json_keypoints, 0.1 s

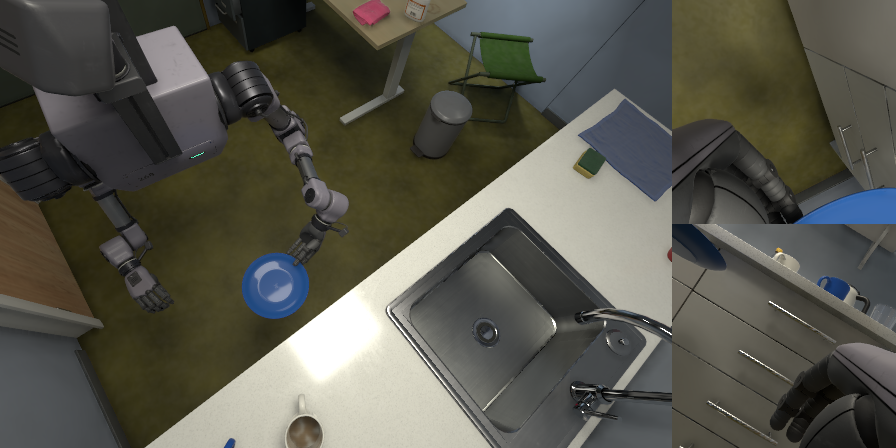R 197 -234 650, 60 19 -77, 78 7 62, 31, tips 15 24 124, 23 70 125, 5 70 125, -13 70 122, -33 71 109. L 349 169 784, 31 -95 -8, 3 -7 100, 0, tips 15 -39 123, 21 -52 124, 5 -52 124, -11 -49 121, -29 -51 109. Base. Camera 632 29 1791, -30 29 -91, 54 84 9
{"right": {"points": [124.5, -257.2, 742.8, 177.1, -236.0, 633.9, 216.9, -232.6, 665.9], "thumb": [15.3, 23.7, 124.4], "index": [22.5, 69.8, 125.3], "middle": [5.0, 69.9, 124.9], "ring": [-12.8, 70.2, 121.8], "little": [-33.1, 71.1, 109.3]}, "left": {"points": [312.3, 282.5, 793.5, 349.2, 167.9, 794.3, 348.7, 169.3, 774.3], "thumb": [15.3, -38.5, 123.1], "index": [20.9, -52.3, 123.9], "middle": [5.0, -51.9, 124.4], "ring": [-10.9, -48.7, 121.3], "little": [-28.8, -50.5, 109.4]}, "base": [0.0, 0.0, 0.000]}

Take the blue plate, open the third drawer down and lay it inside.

{"right": {"points": [124.4, -257.1, 723.0, 176.9, -236.0, 614.1, 216.8, -232.6, 646.0], "thumb": [15.3, 23.4, 124.4], "index": [22.4, 69.7, 125.1], "middle": [5.0, 69.7, 125.1], "ring": [-13.3, 70.1, 121.8], "little": [-33.1, 70.9, 109.3]}, "left": {"points": [312.3, 282.5, 773.6, 349.2, 167.9, 775.3, 348.7, 169.2, 755.4], "thumb": [21.3, -72.5, 104.1], "index": [19.1, -33.1, 114.2], "middle": [5.0, -43.3, 120.3], "ring": [-10.9, -47.1, 120.6], "little": [-29.2, -50.4, 109.4]}, "base": [0.0, 0.1, 0.000]}
